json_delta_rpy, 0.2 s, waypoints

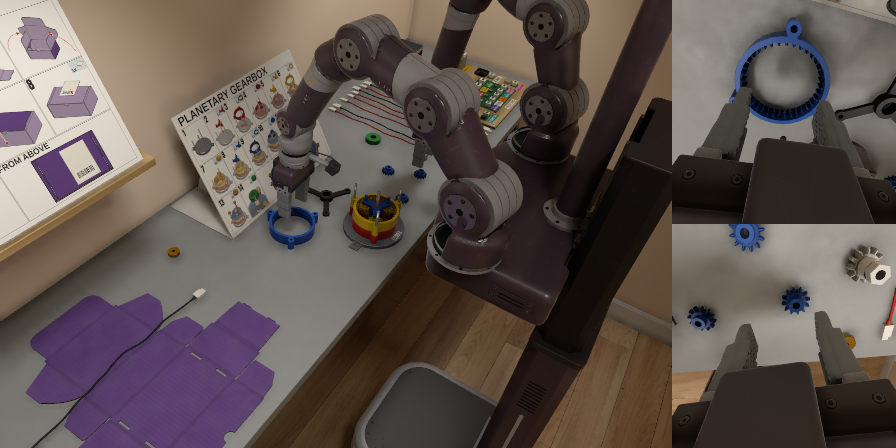R 336 -260 75, -1 1 -100, 7 -100 -1, 56. L 482 105 78, 0 0 -100, 7 -100 0, 60. Base. Camera -106 932 948, 37 -64 -67, -83 -55 7

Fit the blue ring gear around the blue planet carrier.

{"right": {"position": {"x": -3.1, "y": -15.4, "z": -6.0}, "rotation": {"roll": -0.6, "pitch": 0.0, "yaw": 0.2}}, "left": {"position": {"x": 0.0, "y": 0.2, "z": 0.0}}, "base": {"forward": 0.0, "left": -0.2, "turn_left": 0.0}}
